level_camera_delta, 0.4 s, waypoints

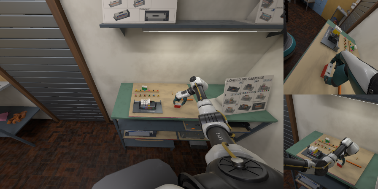R 310 611 525, 0 100 -1, -98 0 18, 29, tips 14 16 124, 15 76 126, 7 43 74, -10 41 66, -22 39 60. Base. Camera 665, 0 69 72, 100 0 0

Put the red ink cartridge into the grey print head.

R495442501500504500483t502521496i502479495m500500496r500500496l501501496 B500500500
